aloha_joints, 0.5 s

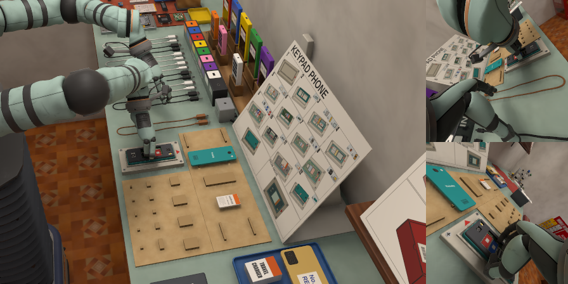R joints 121 40 -109 93 -124 118 -58, 539 -149 21, 1 -1 -100, 0 -100 1, 15, tips 13 20 88, 14 59 89, 6 36 60. L joints 85 48 -52 98 97 -79 32, 581 39 72, 0 0 -100, -57 82 0, 81, tips 13 10 103, 18 -89 104, 3 -90 105. Torso joints 126. Base. Camera 431 -1106 922, 21 71 -67, 97 -25 4
[1.481, 0.830, -0.907, 1.704, 1.699, -1.373, 0.561, 1.00, 0.013, 0.010, 0.103, 0.018, -0.089, 0.104, 0.003, -0.090, 0.105, 2.112, 0.701, -1.911, 1.628, -2.157, 2.067, -1.011, 0.19, 0.013, 0.020, 0.088, 0.014, 0.059, 0.089, 0.006, 0.036, 0.060, 0.126, 0.000, 0.000, 0.000]

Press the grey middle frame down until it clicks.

[1.486, 0.826, -0.908, 1.696, 1.702, -1.375, 0.558, 1.00, 0.013, 0.010, 0.103, 0.018, -0.089, 0.104, 0.003, -0.090, 0.105, 2.089, 0.695, -1.916, 1.620, -2.163, 2.053, -1.003, 0.22, 0.013, 0.019, 0.090, 0.013, 0.061, 0.091, 0.006, 0.037, 0.060, 0.125, 0.000, 0.000, 0.000]
